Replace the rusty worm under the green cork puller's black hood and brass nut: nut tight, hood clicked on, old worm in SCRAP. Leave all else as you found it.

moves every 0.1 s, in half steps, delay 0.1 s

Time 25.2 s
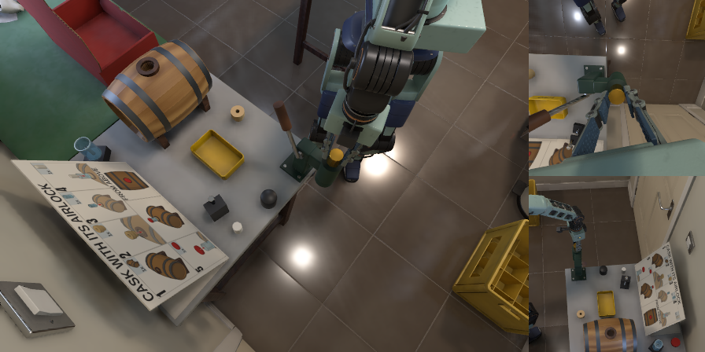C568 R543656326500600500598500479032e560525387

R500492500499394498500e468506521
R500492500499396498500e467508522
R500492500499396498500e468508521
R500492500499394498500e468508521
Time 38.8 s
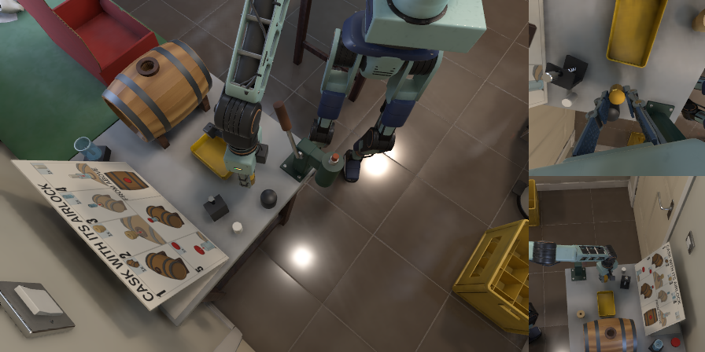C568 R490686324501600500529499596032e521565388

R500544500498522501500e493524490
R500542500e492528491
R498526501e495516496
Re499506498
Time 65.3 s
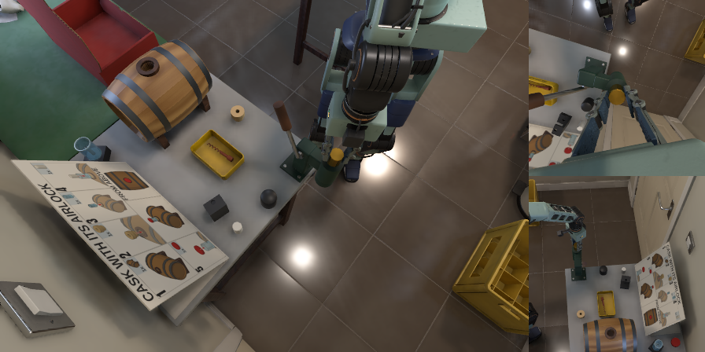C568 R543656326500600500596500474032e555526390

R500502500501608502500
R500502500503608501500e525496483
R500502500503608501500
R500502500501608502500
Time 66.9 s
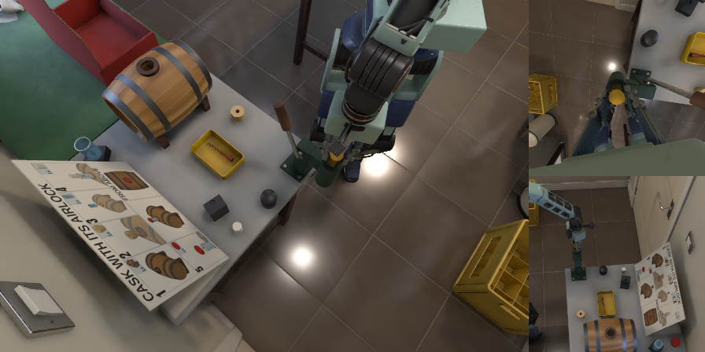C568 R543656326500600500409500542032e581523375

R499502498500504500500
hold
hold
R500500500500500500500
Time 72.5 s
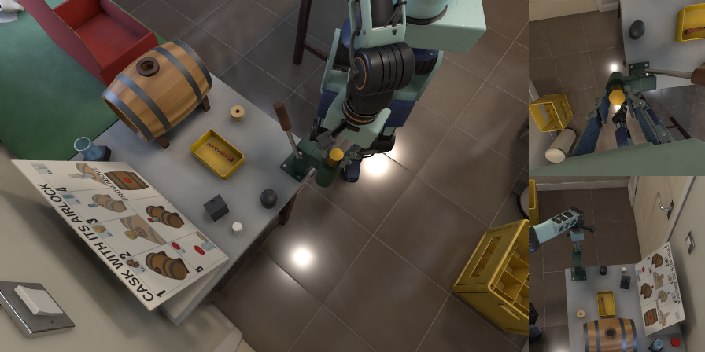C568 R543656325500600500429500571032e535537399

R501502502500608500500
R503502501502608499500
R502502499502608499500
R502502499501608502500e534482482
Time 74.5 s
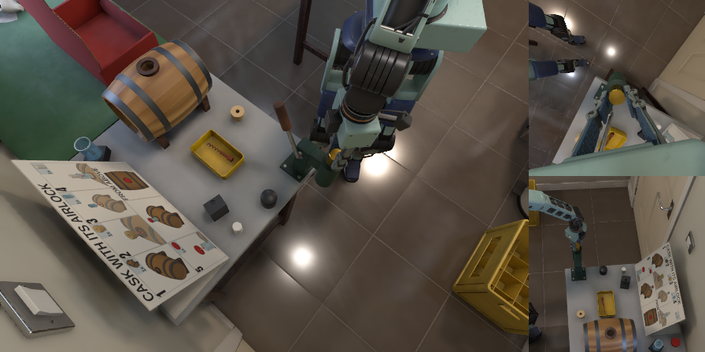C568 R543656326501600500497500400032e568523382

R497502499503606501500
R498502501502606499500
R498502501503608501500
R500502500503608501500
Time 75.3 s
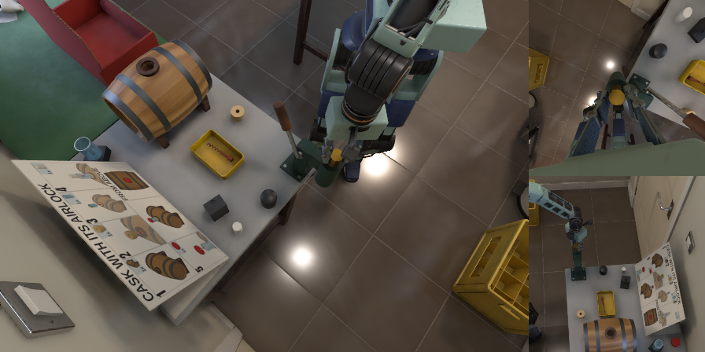C568 R543656326500600500402500519032e581524374

R500502500502562499500
hold
hold
R500502500500500500500
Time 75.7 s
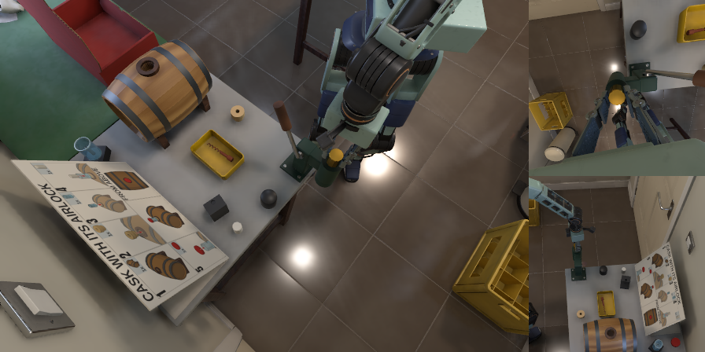C568 R543656326500600500415500553032e585525372

hold
R500502500500500500514
R500502500500498500500e507504496
R500502500500490500500e512504492
R502500499500454500500e502500499
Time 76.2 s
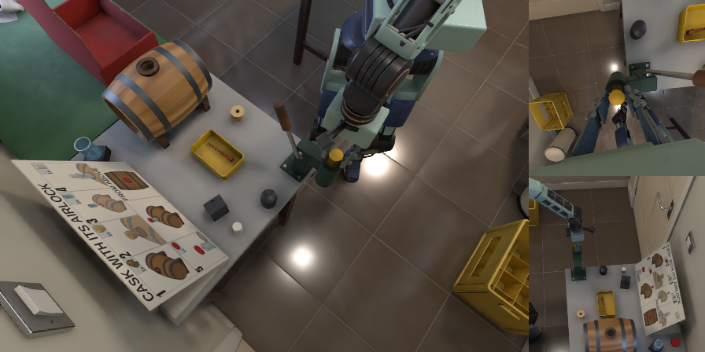C568 R543657326500600500415500552045e586525371

R500498500500416500500
R498498501500398500500
R498500501498396501500
R500500500498392501500
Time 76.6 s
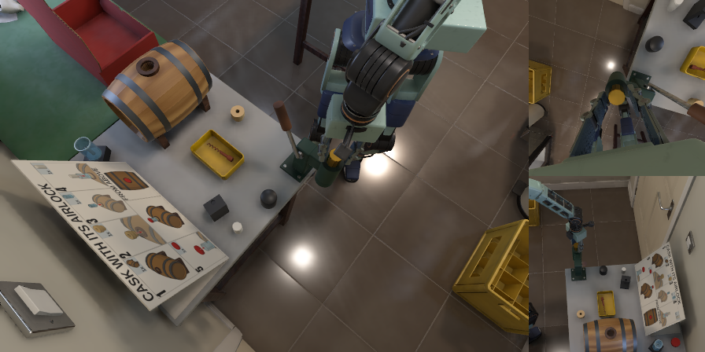C568 R542657326500600500400500493046e582524374

R502500499500394500500
R500500500499394498500
R500500500499394498500
R500498500500396500500
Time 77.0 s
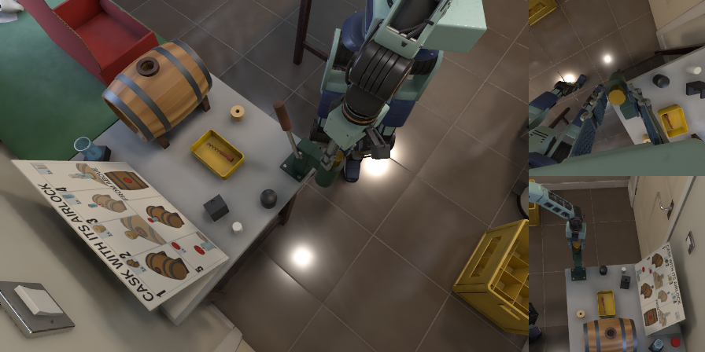C568 R543657326500600500436500423046e577523377

R502498499500396500500
R500500500500394500500e469500518
R498502501499394498500
R498500501499396498500
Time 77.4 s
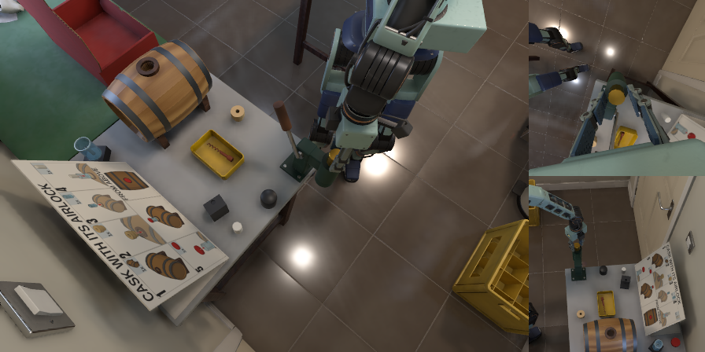C568 R543657326500600500510500401046e571523380

R500500500500396500500
R502500499500394500500
R500500500499396498500
R500500500499396498500
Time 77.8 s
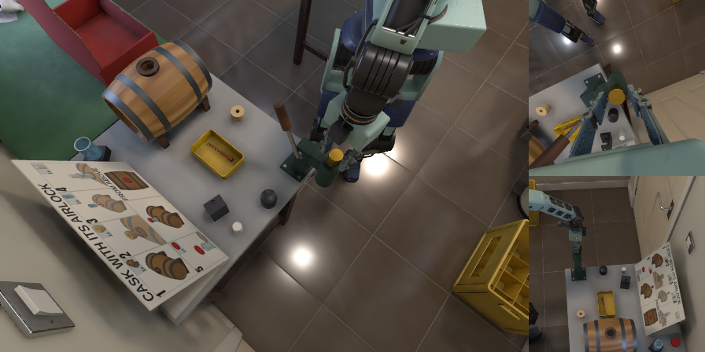C568 R543657326500600500571500430046e567524382

R501500502500396500500
R500500500500394500500e468506517
R500500500500396500500
R498500501499396498500
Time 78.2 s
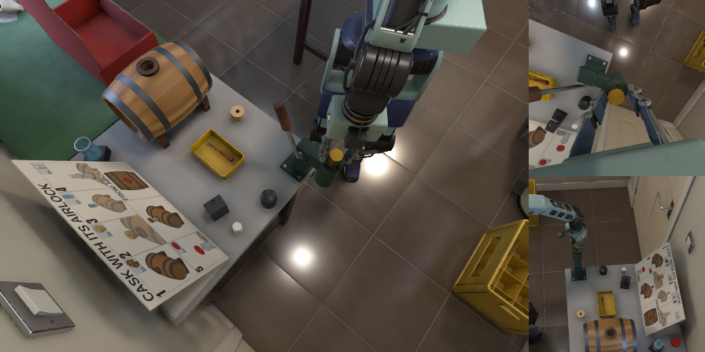C568 R543656326500600500599500512046e559525387

R500500500499396498500
R500500500500396500500
R500502500500394500500
R502500499499394498500
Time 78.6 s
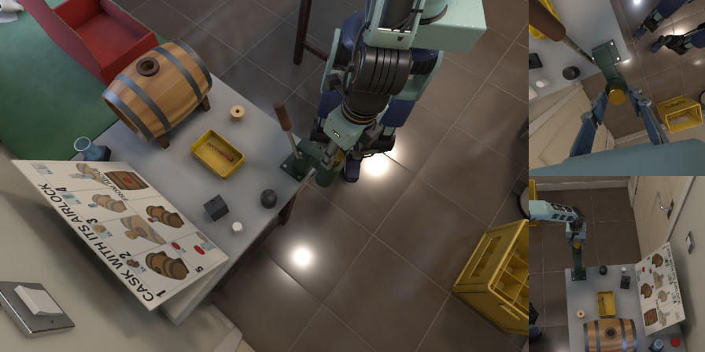C568 R543656326500600500568500573046e555526389

R500500500499396498500e463516520
R500500500498394501500
R500502500500394500500
R500500500500394500500
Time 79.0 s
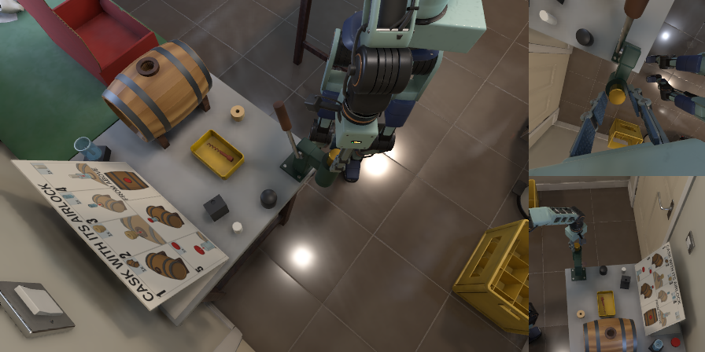C568 R543657326500600500496500600046e547529393

R500500500499394498500
R500500500499394498500e454528521
R500502500500396500500e449536521
R500502500500394500500
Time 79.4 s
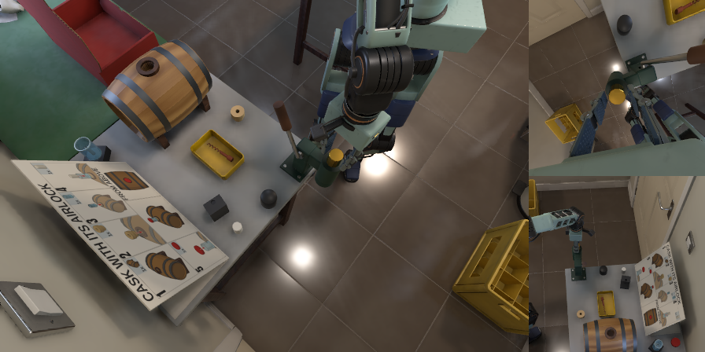C568 R543656326500600500426500567046e539534397

R500500500500400500460
R500498500500438500460
R500500500499476498460
R500500500500494500464
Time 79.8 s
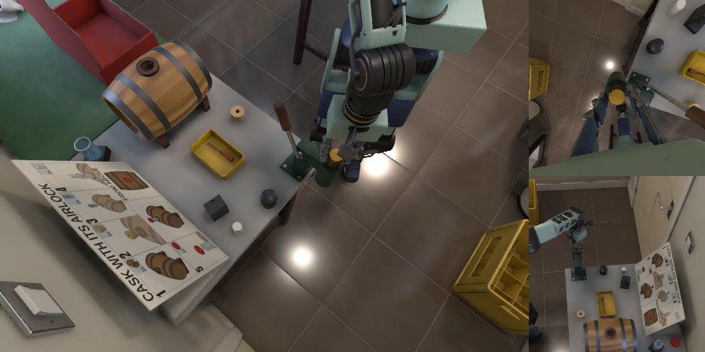C568 R543656326500600500400499507036e532540400

hold
hold
hold
R500500500500500500500
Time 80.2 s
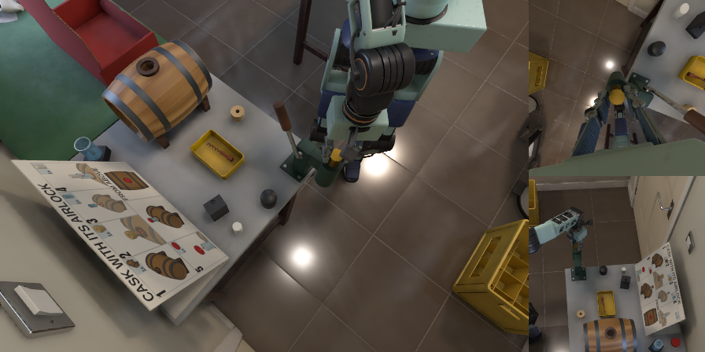C568 R543656326500600500400500504032e532540400

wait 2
R500502500500544500500
R500502500500586500500
R500502500500602500500
R500502500500604500500e530476487
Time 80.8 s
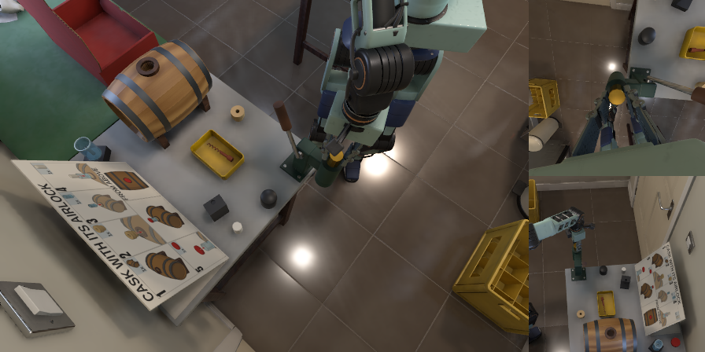C568 R543656326500600500415500552032e537536398

R500502500500604500500
R500502500500604500500
R500502500500602500500
R500502500501604502500
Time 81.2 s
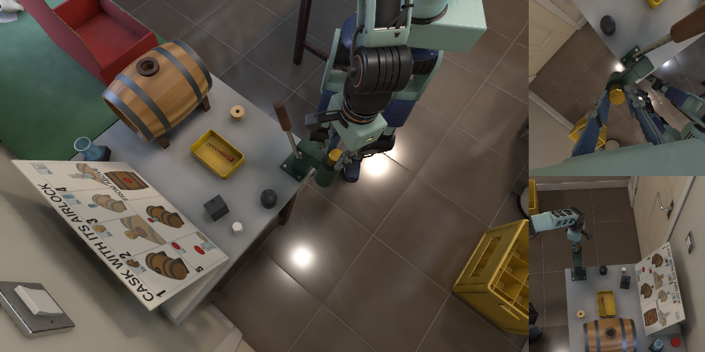C568 R543657326500600500467500594032e542532395

R500502500501604502500
R500502500502604499500
R500502500502602499500
R502502499503602501500e528490484
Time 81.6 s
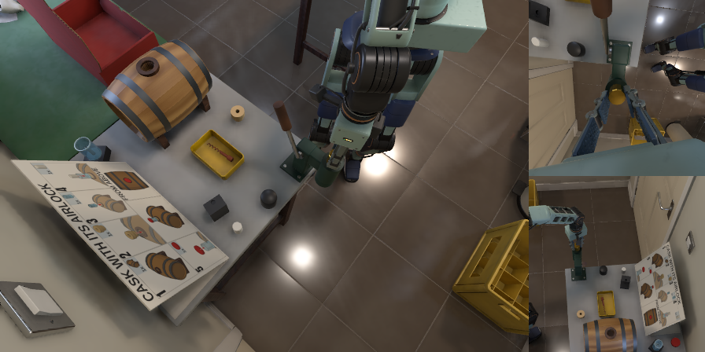C568 R543657326501600499543500590032e550528392

R502502499503602501500
R500502500502604499500
R500502500500606500500
R500502500502602499500
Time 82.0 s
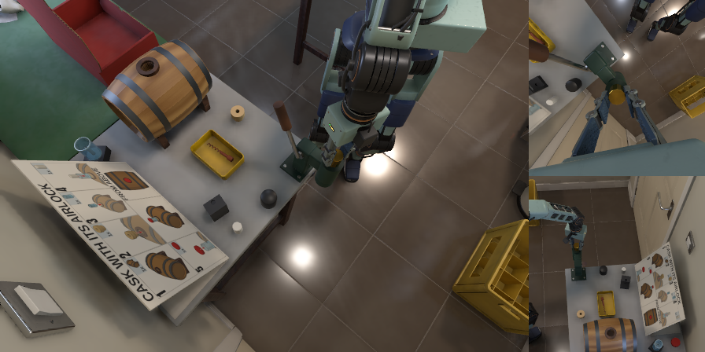C568 R543657326500600499594500534032e556526388

R500502500502604499500
R500502500502602499500
R499502498502602499500
R499502498502604499500e522498486
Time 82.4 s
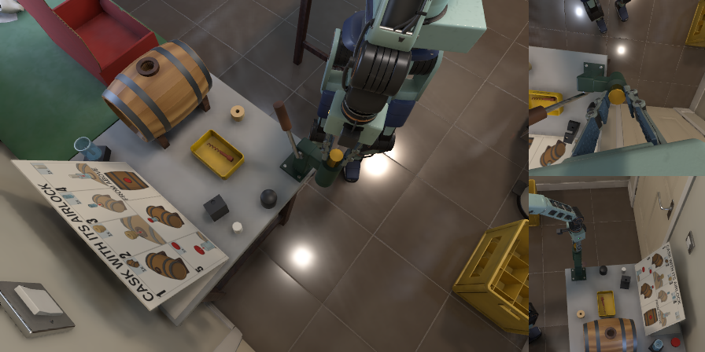C568 R543657326500600500591500458032e563524385

R499502498501602502500
R499502498501604502500
R499502498501604502500
R499502498501602502500
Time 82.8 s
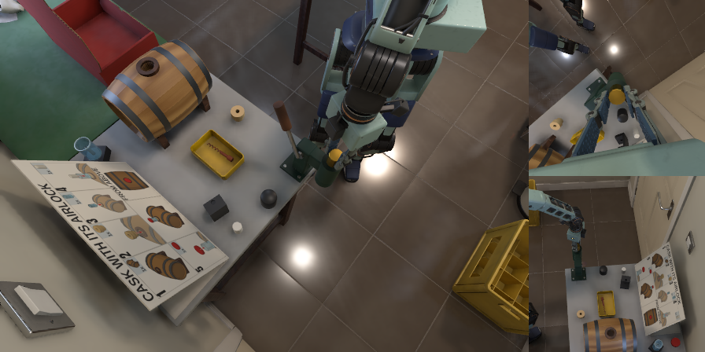C568 R543657326500600500535500406032e568523382

R499502498503604501500
R499502498502604499500e519500485
R500502500503604501500
R500502500503604501500
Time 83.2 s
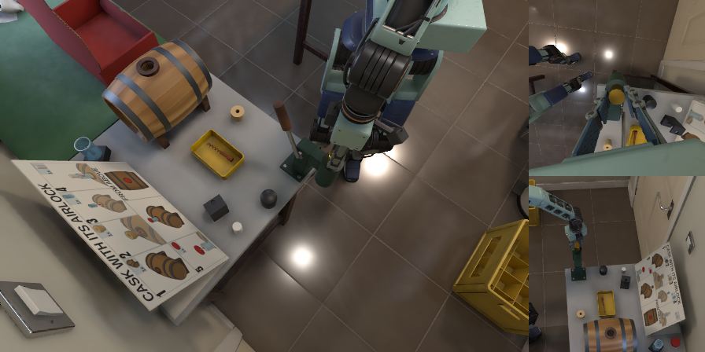C568 R543657326500600499458500409032e574523379

R500502500502602499500
R500502500502598499500
R500502500502582499500
R500502500502564499500
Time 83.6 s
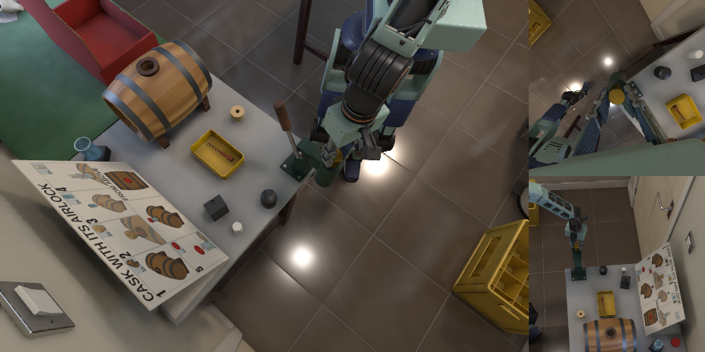C568 R543657326500600500408500461032e579523375

R500502500502550499500
R500502500502542499500
R500502500502536499500
R500502500502530499500
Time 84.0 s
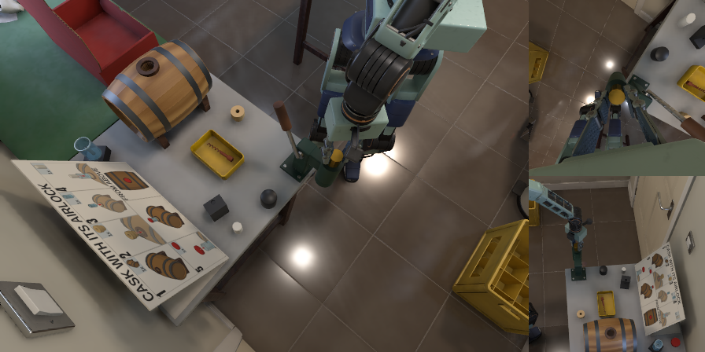C568 R543657326500600500400500496032e582524374

R500502500500520500500e499502498
R500502500500514500500
R500500500500496500500
hold
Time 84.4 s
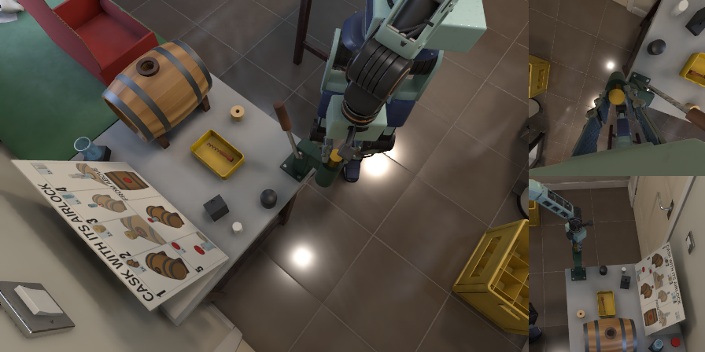C568 R543657326500600500400500505032e583524373

hold
hold
hold
R500500500500498500518
hold
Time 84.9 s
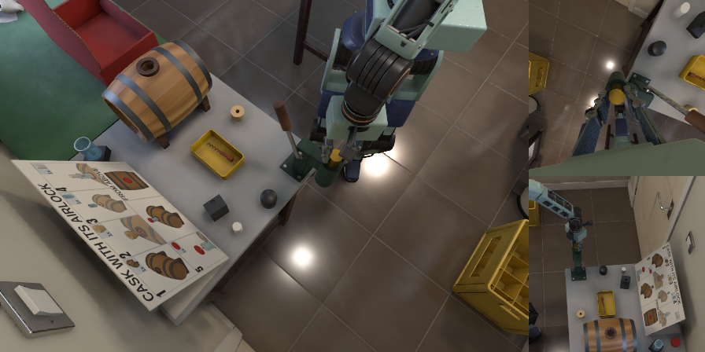C568 R543657326500600500400500503033e583524373

hold
hold
R500484500
R500458500
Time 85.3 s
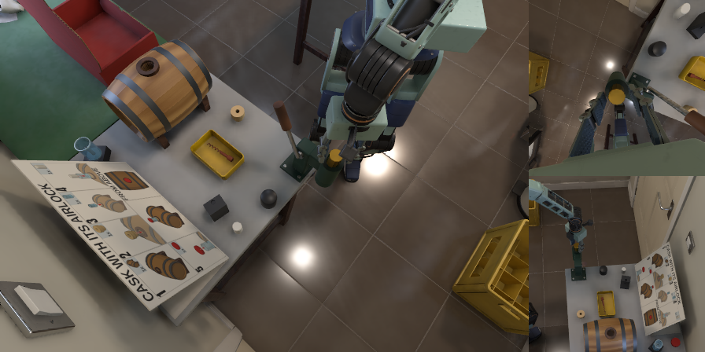C568 R543657326500600500400500503050e583524373

R487436494500494500516
R465430487500484500500
R440446478500474500500
R419478472501472497500
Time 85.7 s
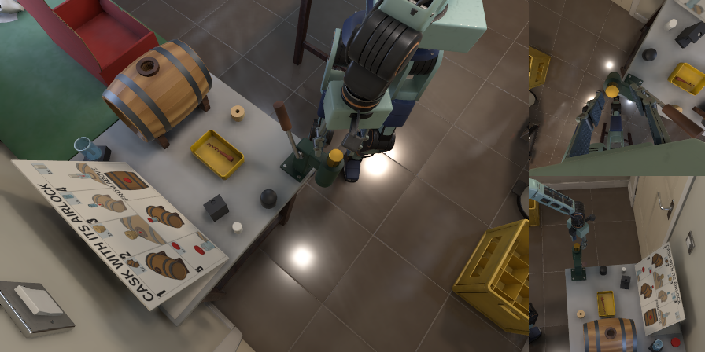C568 R538643324499600500400499495064e584521379

R409508467501472497500
R406530466500472500500
R415546470498470501500
R429562475498472501500
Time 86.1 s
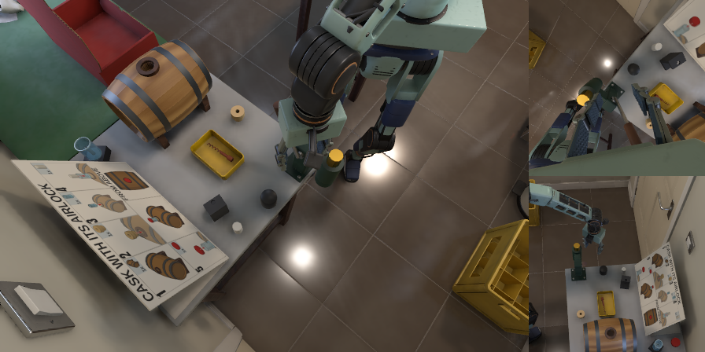C568 R518646317501600501404501473066e573528371

R438578479498472501500
R453588483498472501500
R468594488497472502500
R478596493497472502500
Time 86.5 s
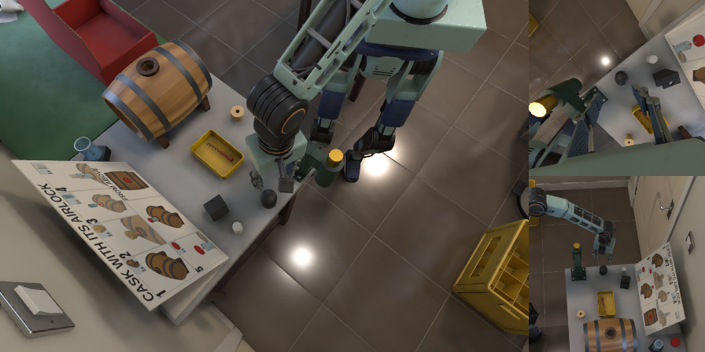C568 R506665313501600501413501451066e558545362

R487590494498472501500
R493576497498472501500
R499552498497478502500
R500522500
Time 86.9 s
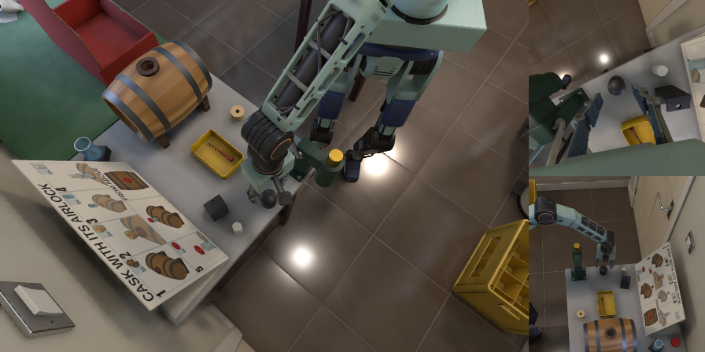C568 R504681313501600501423501436066e553553358

hold
R500498500
hold
R500508500
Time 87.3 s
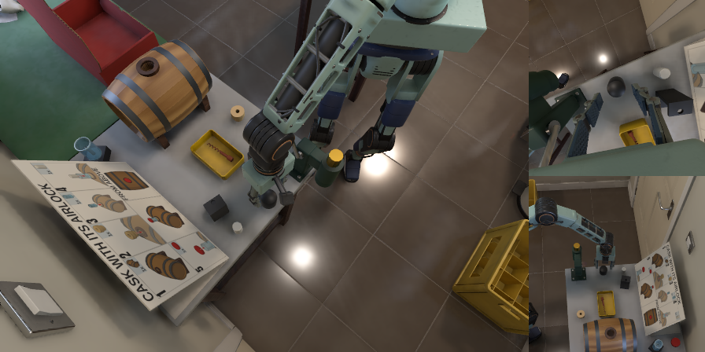C568 R504682313500600500425500434066e552554358

R500524500
R502538499
R502542499
R500540500
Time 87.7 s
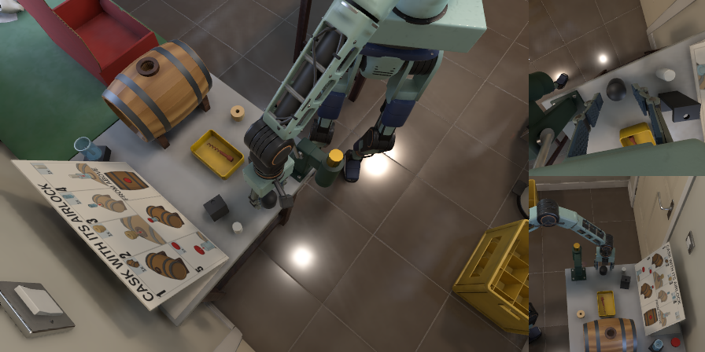C568 R504688312500600500425500434066e551557357

R500536500
R500526500
hold
hold
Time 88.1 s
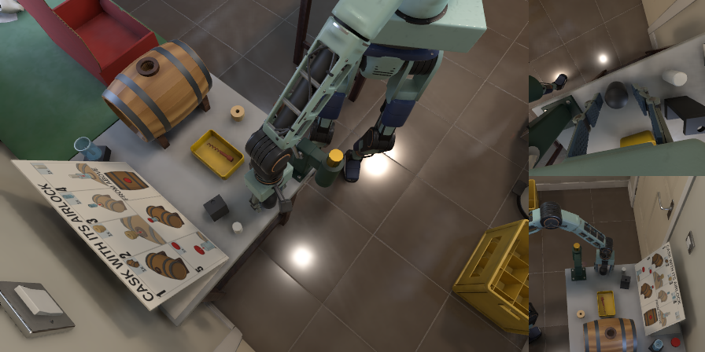C568 R504695312500600500425500434066e549563355

R500500500500500500467
hold
hold
hold
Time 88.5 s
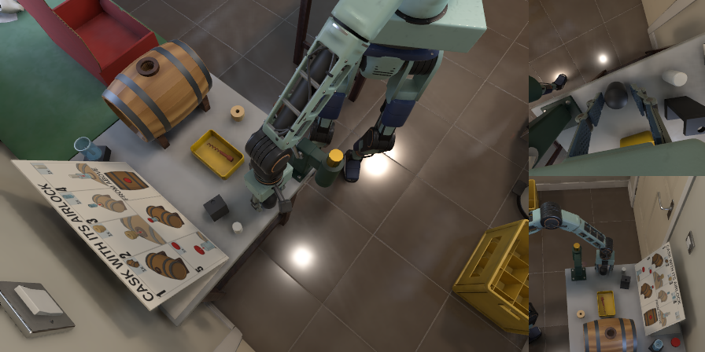C568 R504695312500600500425500434054e549563355

hold
hold
hold
hold
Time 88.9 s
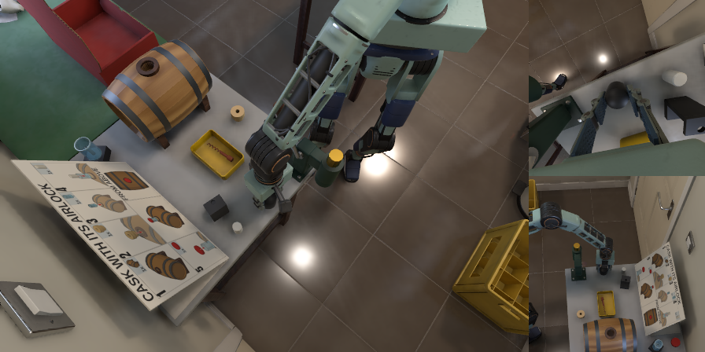C568 R504695312500600500425500434043e549563355

R500482500
R503458501501498502500
R511432502507494503500
R524416503512490504500
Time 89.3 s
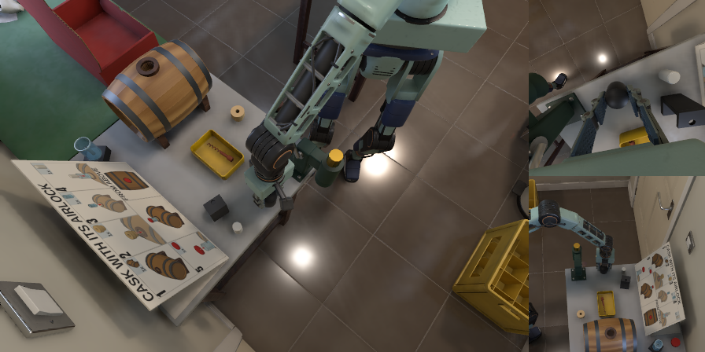C568 R504689312499600500426500433043e551559356

R543410503514484503500
R557414510513480501500e552438516
R563416516510474501500
R562418521508470497500
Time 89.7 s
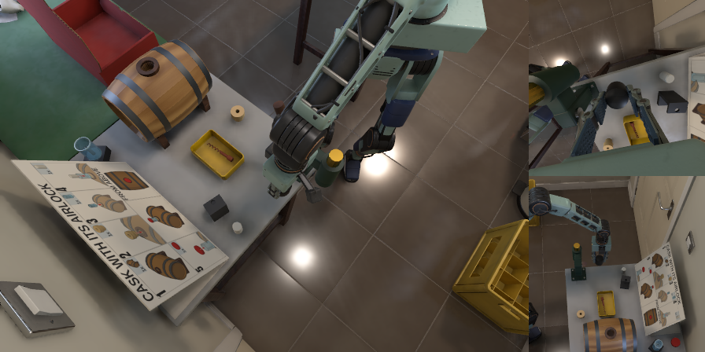C568 R514670314496600508435504425043e561546358

R560422522505468497500
R555428521502466496500
R553432522501464494500
R549440523498464494500
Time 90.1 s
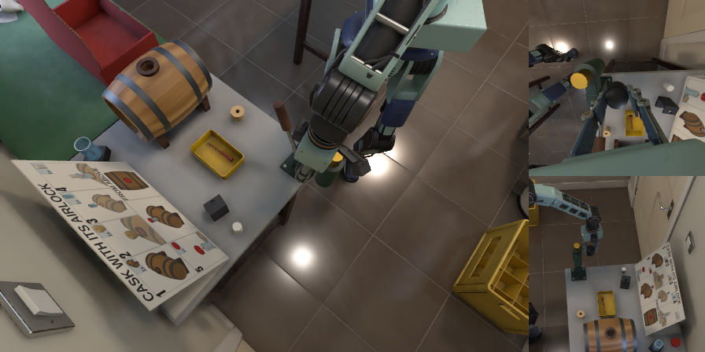C568 R526653319495599509455506411043e571532367

R545448521497464495500
R542454520497466495500
R547468520496466493500
R545488518496466493500
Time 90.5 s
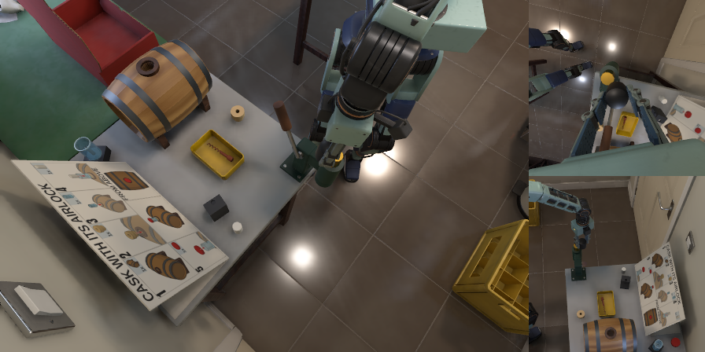C568 R536642323497600505481505402043e577522379

R534514511494464494500
R518538505492468496500
R506554501495480496500
R500560500
